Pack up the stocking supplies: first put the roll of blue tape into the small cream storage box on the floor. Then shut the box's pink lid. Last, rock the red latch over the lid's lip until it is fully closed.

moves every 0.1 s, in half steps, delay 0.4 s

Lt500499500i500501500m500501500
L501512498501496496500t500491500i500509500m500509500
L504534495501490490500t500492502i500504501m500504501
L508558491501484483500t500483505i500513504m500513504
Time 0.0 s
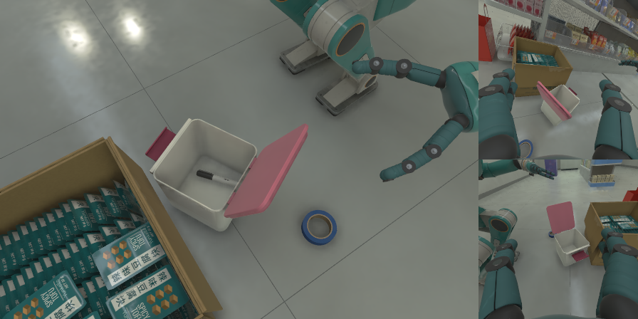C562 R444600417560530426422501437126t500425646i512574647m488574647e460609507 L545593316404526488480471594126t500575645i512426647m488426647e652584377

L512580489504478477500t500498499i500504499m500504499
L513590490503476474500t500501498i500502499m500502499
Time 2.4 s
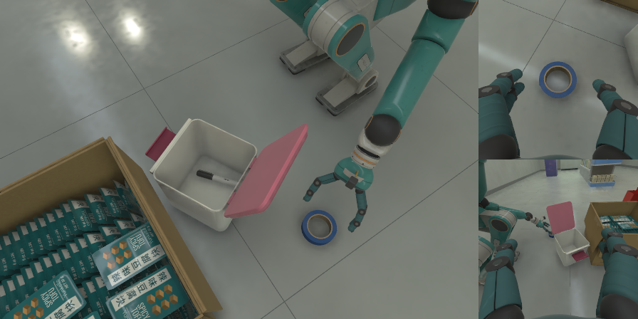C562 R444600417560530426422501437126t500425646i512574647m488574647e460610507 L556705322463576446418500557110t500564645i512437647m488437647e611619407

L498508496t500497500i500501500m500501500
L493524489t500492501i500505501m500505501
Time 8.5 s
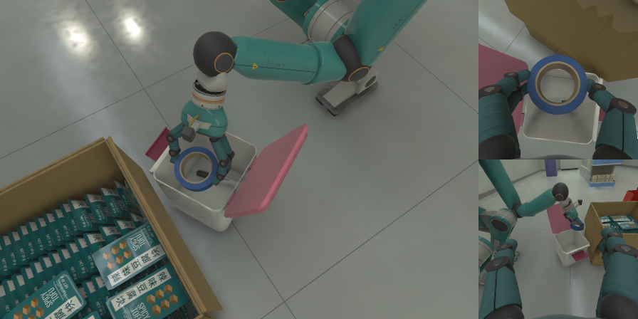C562 R444600417560530426422501437126t500425646i512574647m488574647e460609507 L477657331481588457408499540082t500549646i512450647m488451647e555630378

hold
hold
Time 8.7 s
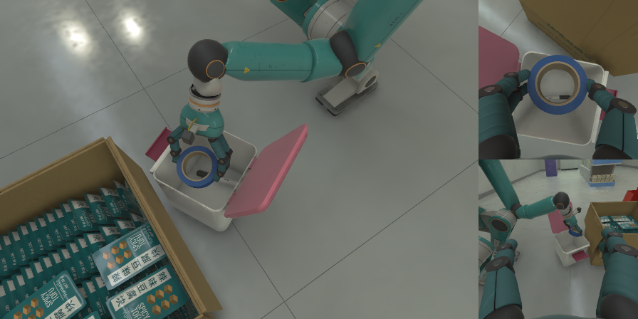C562 R444600417560530426422501437126t500425646i512574647m488574647e460609507 L476665336485591460407500536082t500549646i512450647m488451647e554630380

hold
hold
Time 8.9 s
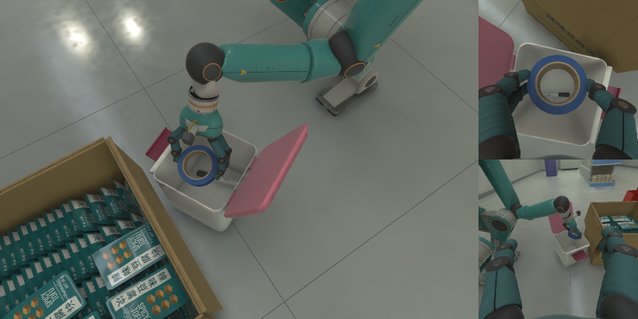C562 R444600417560530426422501437126t500425646i512574647m488574647e460610507 L476667338486591462406500534082t500549646i512450647m488451647e554630381

L500520500498500499500
L497546500
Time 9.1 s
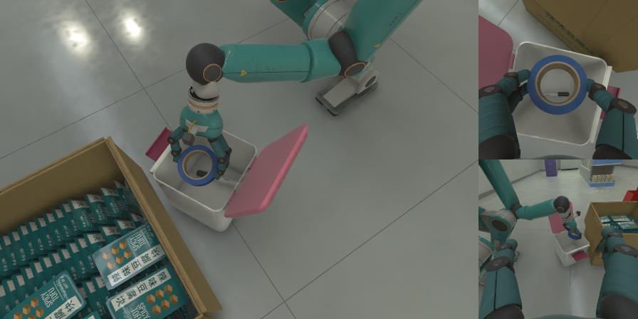C562 R444600417560530426422501437126t500425646i512574647m488574647e460610507 L476668337486592462406499534082t500549646i512450647m488451647e554630381

L497574500
L498590499e506502492
L500602500e505500488
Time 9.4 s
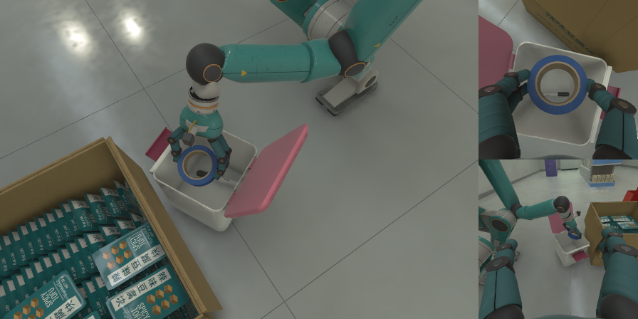C562 R444600417560530426422501437126t500425646i512574647m488574647e460610507 L476668337486592462406499534082t500549646i512450647m488451647e554630381

L500606500e496498489
L500604500e488498490
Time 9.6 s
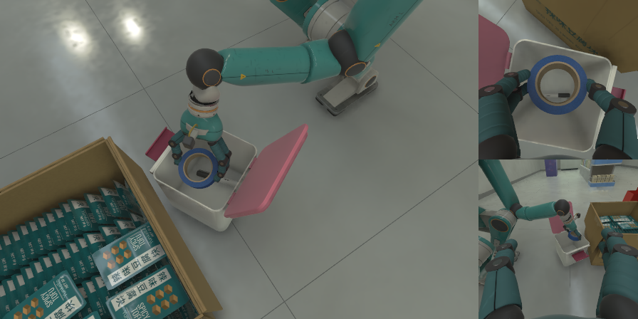C562 R444600417560530426422501437126t500425646i512574647m488574647e460610507 L476673337486591462406500534082t500549646i512450647m488451647e554630381

L500598497e480496486
L501578498e479494485
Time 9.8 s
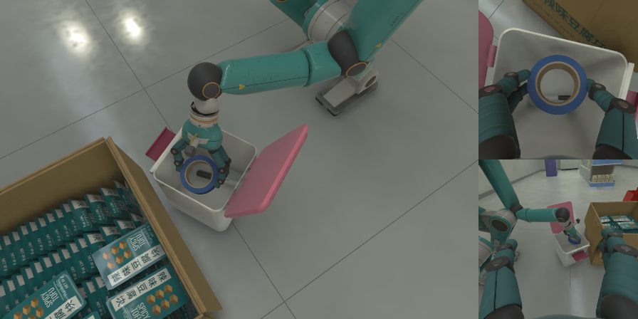C562 R444600417560530426422501437126t500425646i512574647m488574647e460610507 L475682337486591462406500534082t500549646i512450647m488451647e555630380

L501558498
L500542500t500484499i500514500m500510500
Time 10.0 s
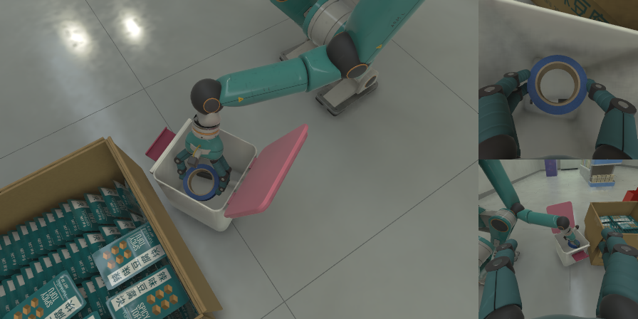C562 R444600417560530426422501437126t500425646i512574647m488574647e460609507 L475694337487591462406500534082t500549646i512450647m488451647e554630379

L500532500
L500526500
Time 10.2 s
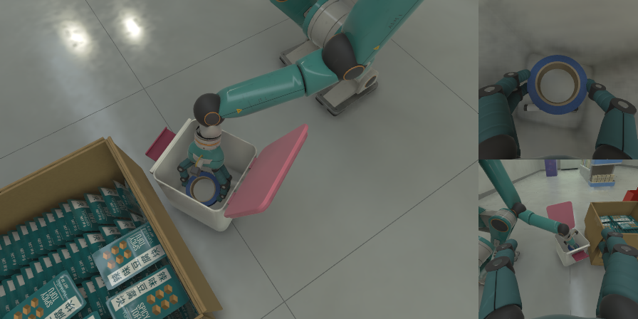C562 R444600417560530426422501437126t500425646i512574647m488574647e460610507 L475705337486591462406500534082t500549646i512450647m488451647e552629378

L500522500t500488500i500511501m500508500
L500512500t500496500i500504500m500503500
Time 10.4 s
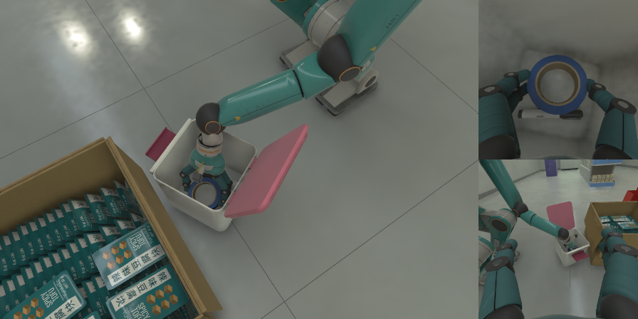C562 R444600417560530426422501437126t500425646i512574647m488574647e460609507 L476712337486591461406500534082t500549646i512450647m488451647e550629376

Lt500501500i500499500m500499500
Lt500502500i500497500m500498500
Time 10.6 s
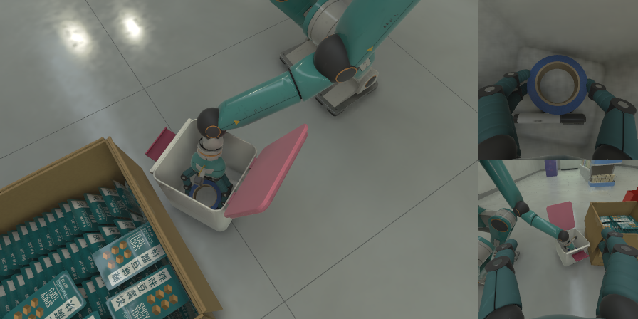C562 R444600417560530426422501437126t500425646i512574647m488574647e460609507 L476717337486591462406500534082t500549646i512450647m488451647e547628375

Lt500503500i500496500m500497500
Lt500504500i500495500m500496500
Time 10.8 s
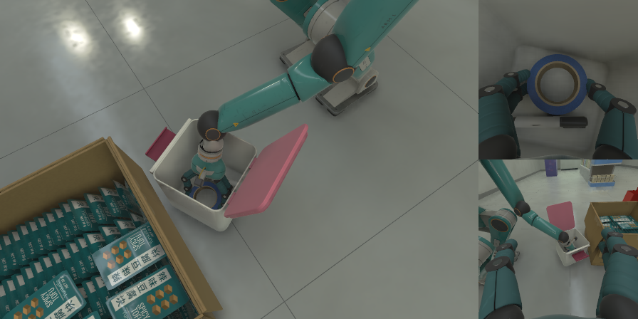C562 R444600417560530426422501437126t500425646i512574647m488574647e460609507 L476719337486591461406500534082t500549646i512451647m488450647e546627375

Lt500507500i500495500m500494500
Lm500496500
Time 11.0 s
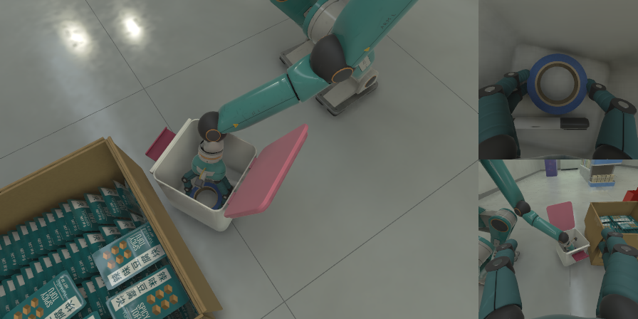C562 R444600417560530426422501437126t500425646i512574647m488574647e460609507 L475719337486591461406500534084t500550646i512450647m488450647e546627375

hold
hold
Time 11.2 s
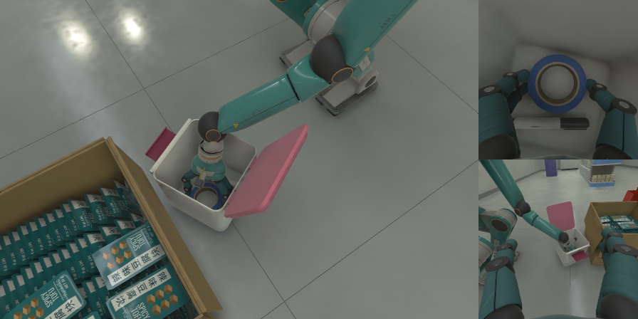C562 R444600417560530426422501437126t500425646i512574647m488574647e460609507 L475719337486591462406500534088t500552646i512447647m488448647e546627375

hold
hold
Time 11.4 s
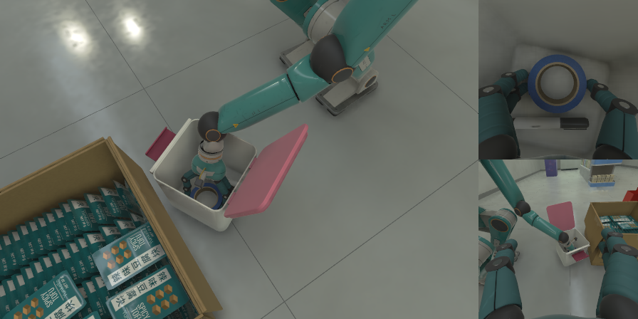C562 R444600417560530426422501437126t500425646i512574647m488574647e460609507 L475719337486591462406500534092t500555646i512445647m488445647e546627375

L500480500
L500454500t500494500i500503500m500503500
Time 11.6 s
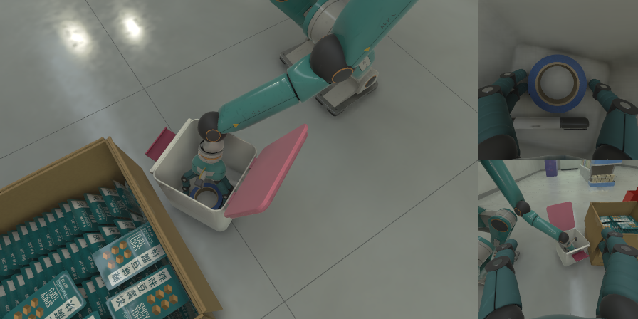C562 R444600417560530426422501437126t500425646i512574647m488574647e460609507 L475719337486591462406500534098t500558646i512443647m488444647e546627375

L502434501t500493500i500504500m500504500
L499420502i500504500m500504500
L499406502t500498500i500504500m500504500e525508513
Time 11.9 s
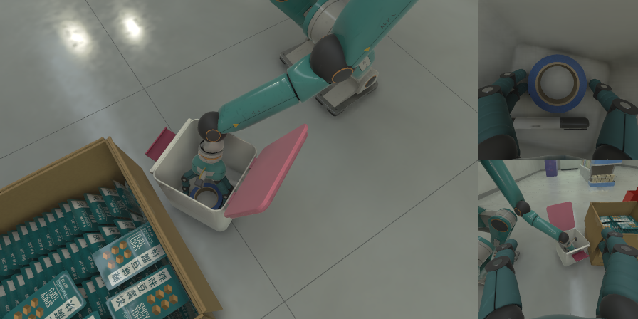C562 R444600417560530426422501437126t500425646i512574647m488574647e460609507 L476718337486591462406500534098t500558646i512443647m488444647e546627375

L500398500498500499500i500504500m500504500e519506508
L500394500t500499500i500505500m500504500e511502509
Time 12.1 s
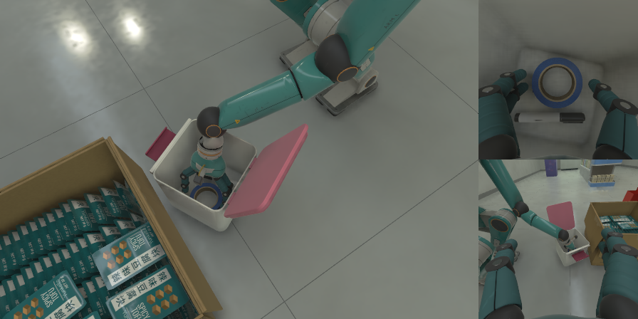C562 R444600417560530426422501437126t500425646i512574647m488574647e460609507 L475712337486591462406500534094t500556646i512444647m488445647e549628376

L500390500t500498500m500503500e501500508
L504392498498500499500t500499500i500499500m500499500e495500503
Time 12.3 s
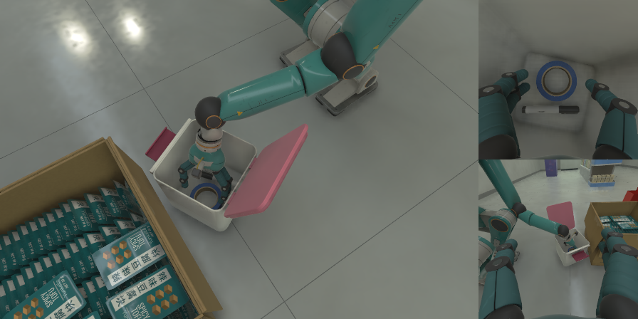C562 R444600417560530426422501437126t500425646i512574647m488574647e460609507 L475703337486591462406500534088t500552646i512447647m488447647e552629378

L507394495497500497500t500497500i500503500m500503500e490498499
L516398487494500495500t500498500i500501500m500501500e488496493
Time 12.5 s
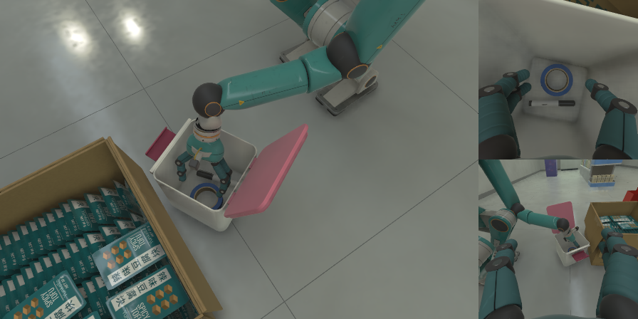C562 R444600417560530426422501437126t500425646i512574647m488574647e460609507 L475688337486591461406500534085t500552646i512450647m488450647e555630380

L525398479489500491500t500496500i500504500m500504500e489498485
L536404473485500490500t500499500i500499500m500501500e492498478
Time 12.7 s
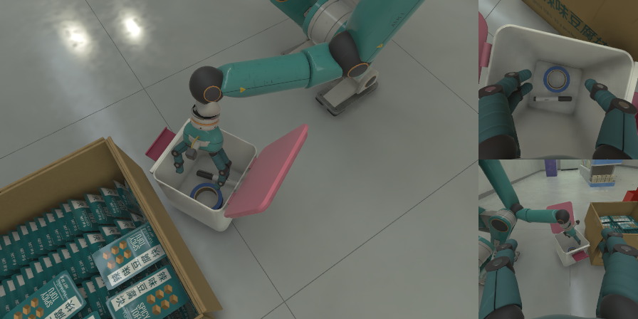C562 R444600417560530426422501437126t500425646i512574647m488574647e460609507 L476679337486591461406500534083t500551646i512451647m488451647e555630380

L543408468483498489500i500499500m500500499e493498489
L547410463482498487500t500501500i500499500m500499500e484496513
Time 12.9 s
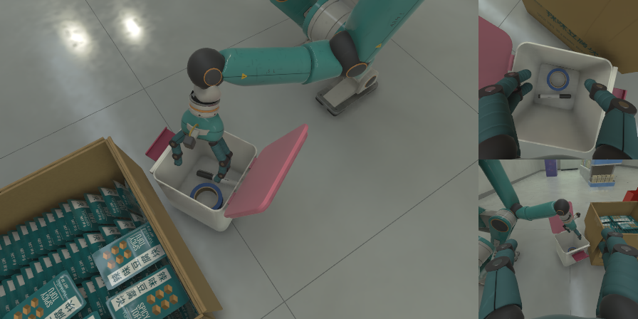C562 R444600417560530426422501437126t500425646i512574647m488574647e460610507 L477667336486591460406501535082t500550646i512452647m488451647e555630380

L547412463482500487500e480496517
L550416466482500487500e484496507
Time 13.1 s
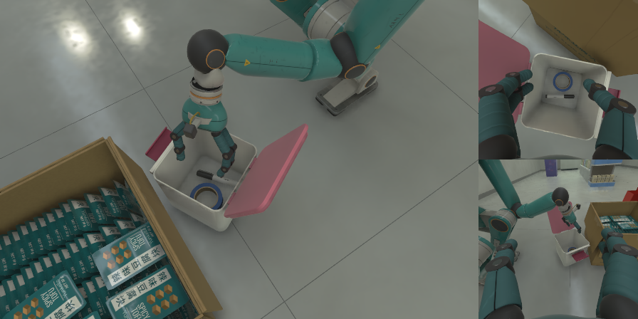C562 R444600417560530426422501437126t500425646i512574647m488574647e460610507 L481654333490589455407507535078t500548646i512453647m488453647e554630378

L554422467479500488500e488496508
L559446474481500489500e510502506
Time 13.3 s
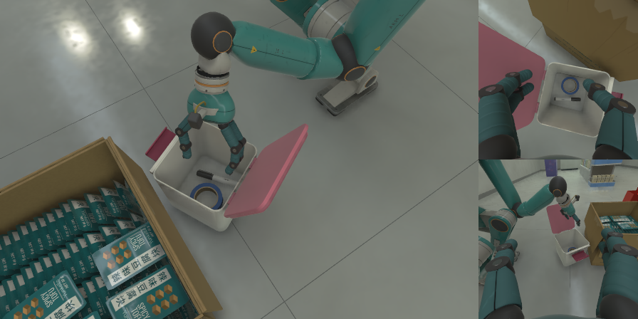C562 R444600417560530426422501437126t500425646i512574647m488574647e460609507 L487644329494586449407513534079t500548646i512452647m488453646e552629379

L567478483483498489500e540510499
L576510493485498490500e574516505
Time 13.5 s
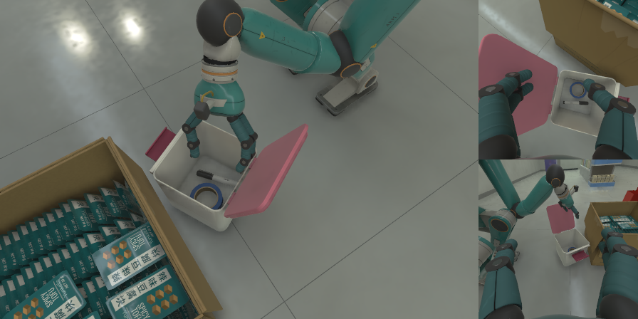C562 R444600417560530426422501437126t500425646i512574647m488574647e460610507 L491637326496583445407518534080t500549646i512452647m488452647e551629380

L580534502486500491500e595514530
L564546507490500494500e587508542
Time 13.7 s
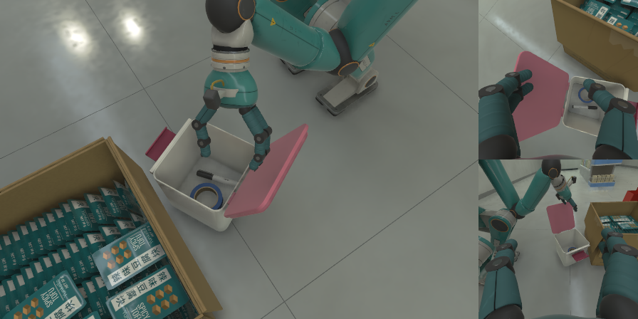C562 R444600417560530426422501437126t500425646i512574647m488574647e460610507 L497629322499579439408524532080t500549646i512452647m488452647e550629380

L541548511494500495500t500496500i500504500m500504500e569502532
L511544512495502496500t500488500i500512500m500512500e539500519
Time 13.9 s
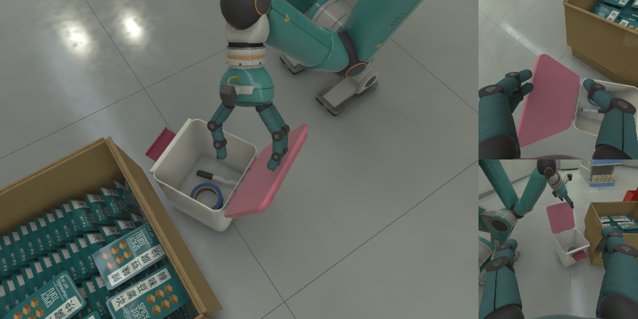C562 R444600417560530426422501437126t500425646i512574647m488574647e460610507 L505627321503576435409529530080t500549646i512452647m488452647e554630380

L486534514498502496500e510500506
L465512523500504494500t500491500i500512500m500512500e482500487
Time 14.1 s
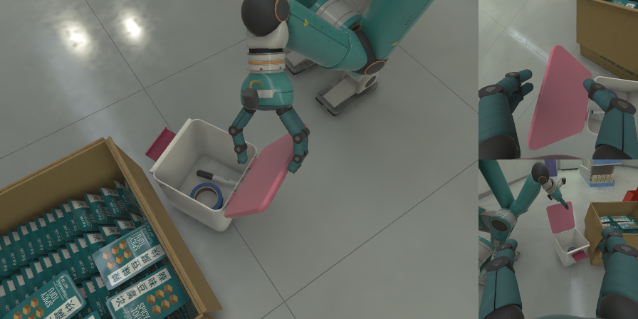C562 R444600417560530426422501437126t500425646i512574647m488574647e460609507 L513632321505572431410533529080t500549646i512452647m488452647e565632383

L454488527499508492500i500505500m500501500e464500472
L443480533500510487500t500495500i500501500m500499500e447500476
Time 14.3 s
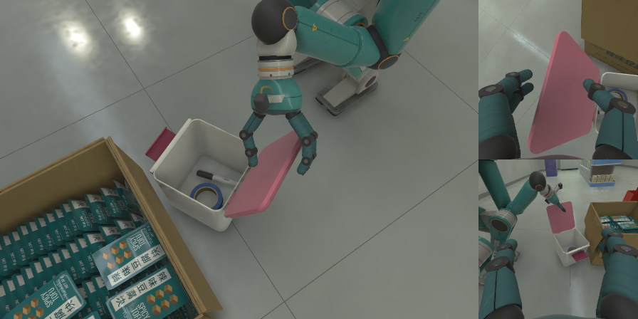C562 R444600417560530426422501437126t500425646i512574647m488574647e460609507 L517637322506571430411536528077t500547646i512454647m488454647e572632387

L435480537500512484500t500497499i500503499m500503499e436496483
L427484540499514483500t500492498i500508499m500508499e433492480
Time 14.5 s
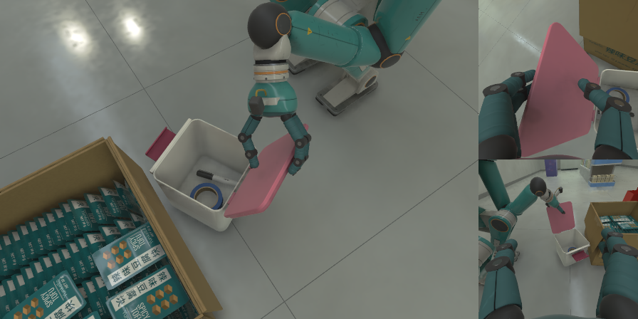C562 R444600417560530426422501437126t500425646i512574647m488574647e460610507 L514640324506570429412537529061t500539646i512461647m488461647e574632388

L423490542498516480500t500488497i500513498m500512498e432488487
L424500541498520477500t500488497i500512499m500511499e438486500
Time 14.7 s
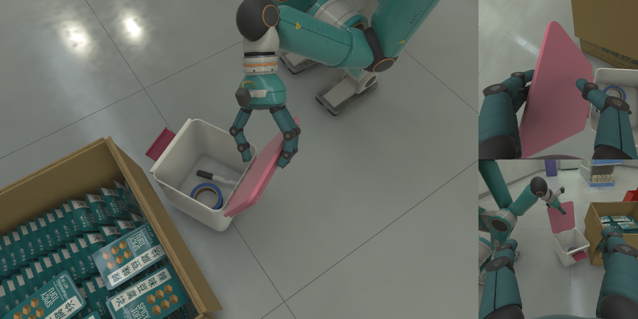C562 R444600417560530426422501437126t500425646i512574647m488574647e460609507 L509637327507569428414541531059t500537646i512460647m488462647e571632385

L426512542498522477500t500488497i500513498m500512498e444484505
L428528542498520477500t500508502i500498501m500497501e451484506
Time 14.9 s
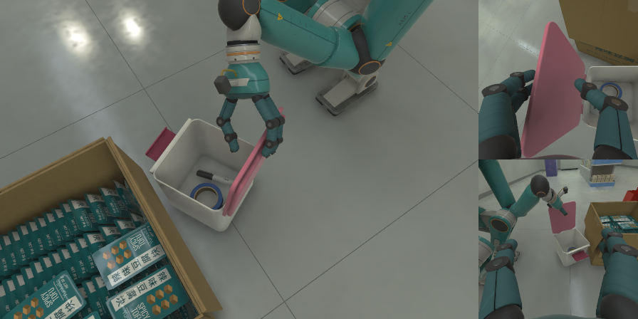C562 R444600417560530426422501437126t500425646i512574647m488574647e460610507 L502635331507568427418546535056t500534645i512460646m488462646e564632383

L432540540498520477500
L436550535498520477500t500512503
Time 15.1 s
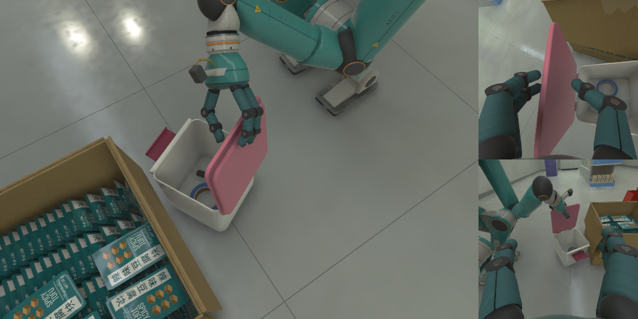C562 R444600417560530426422501437126t500425646i512574647m488574647e460609507 L493634336508567426425553540041t500527644i512468645m488469646e556630382

L442558532498518480500i500497501
L450564528499518483500
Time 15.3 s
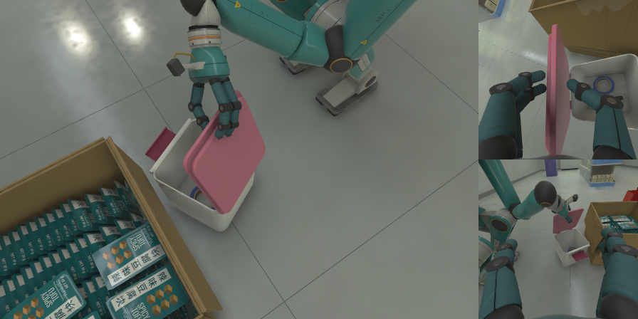C562 R444600417560530426422501437126t500425646i512574647m488574647e460609507 L485636341508565425433560545029t500520642i512474645m488475645e550629382

L457568526499516483500
L465570520499516483500e475486521
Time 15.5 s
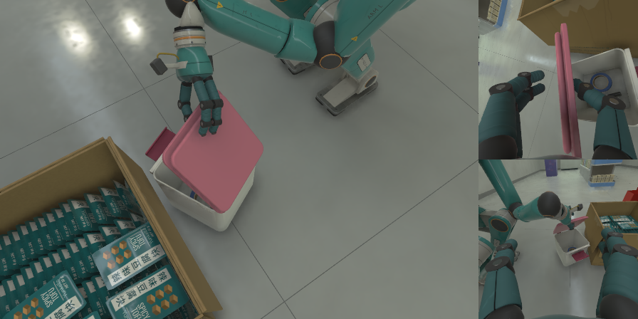C562 R444600417560530426422501437126t500425646i512574647m488574647e460609507 L478641345508564423443566549043t500530645i512470646m488470646e545627383

L470566517500514484500e475486521
L478556513499512489500
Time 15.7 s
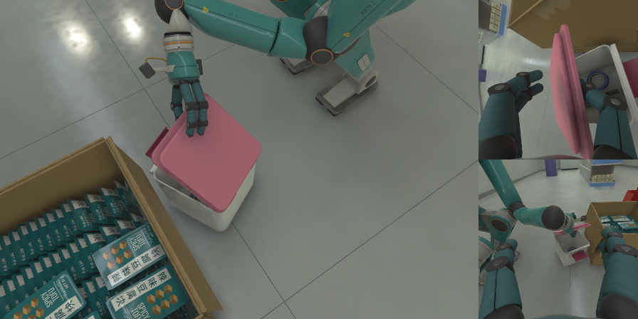C562 R444600417560530426422501437126t500425646i512574647m488574647e460609507 L472648348509562422451571551048t500533645i512468646m488468646e541625384

L484542510501508493500
L492522504501506496500
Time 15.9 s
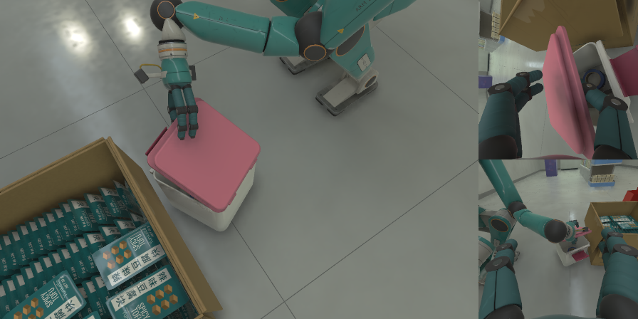C562 R444600417560530426422501437126t500425646i512574647m488574647e460609507 L467655351508561421459574553048t500533646i512468647m488468646e537623386

hold
hold
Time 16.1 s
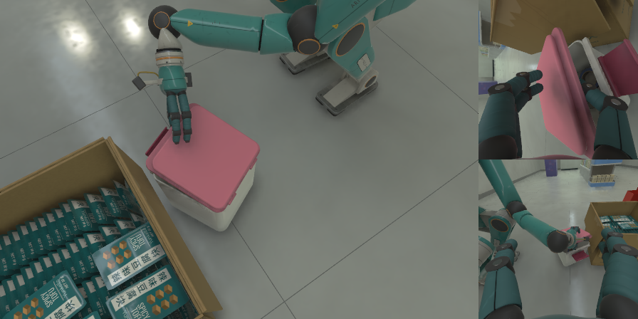C562 R444600417560530426422501437126t500425646i512574647m488574647e460610507 L465662353508560420466577554048t500533646i512468647m488468646e534622388

hold
L490506499502498501500t500499500
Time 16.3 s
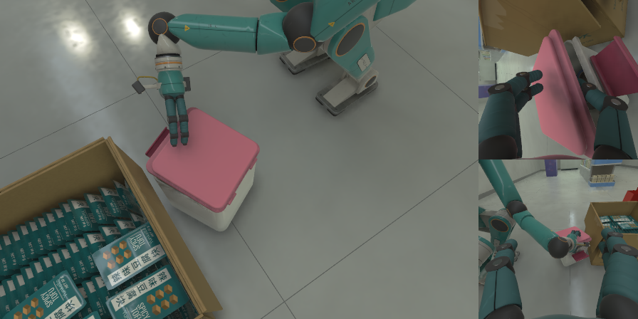C562 R444600417560530426422501437126t500425646i512574647m488574647e460610507 L463666353507560420469578555048t500533646i512468647m488468646e532620389

L482510500
L479510500
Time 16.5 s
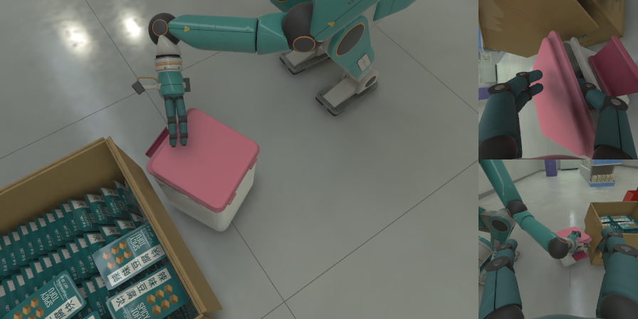C562 R444600417560530426422501437126t500425646i512574647m488574647e460610507 L463666353507560420470578555048t500533646i512468647m488468646e532620389

L480512502502500501500
L485512503
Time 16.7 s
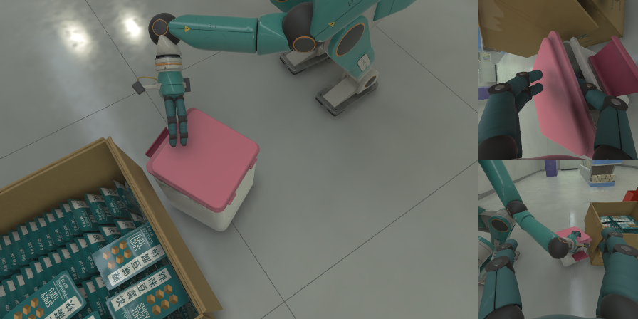C562 R444600417560530426422501437126t500425646i512574647m488574647e460610507 L463667353507560420470578556049t500534646i512468647m488468646e532620388

L490512505
L489512507502502501500t500503500
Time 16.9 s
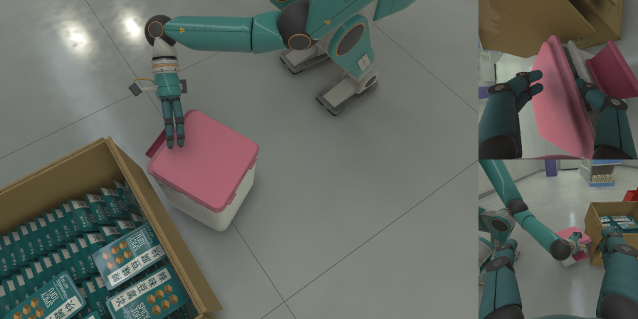C562 R444600417560530426422501437126t500425646i512574647m488574647e460610507 L461668353507560420469577555048t500533646i512468647m488468646e529619388

L487512510503506500500
L481510516506518500500t500508502
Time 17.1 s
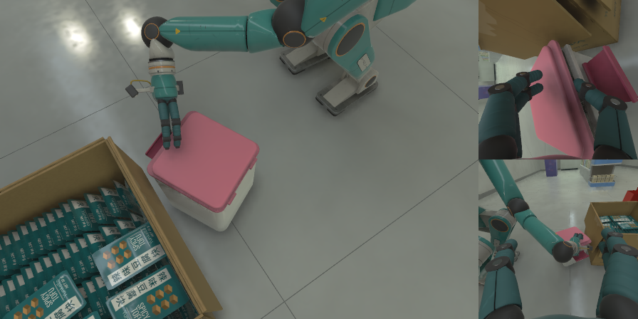C562 R444600417560530426422501437126t500425646i512574647m488574647e460610507 L458669354507560421469577556045t500530645i512468647m488468646e526616388

L474502522507530498500t500503501
L471498525510536498500
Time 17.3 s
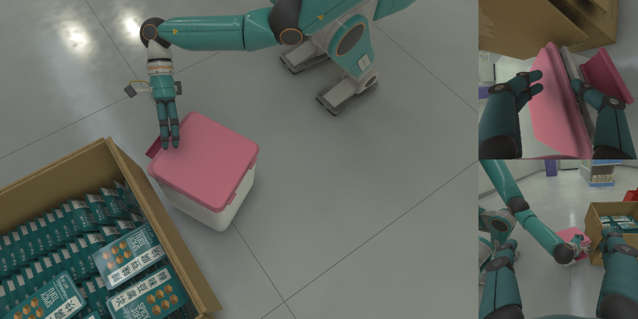C562 R444600417560530426422501437126t500425646i512574647m488574647e460610507 L458670354507560421469577556042t500527644i512468647m488468646e525616389

L471498525510538498500
L469500524508536499500
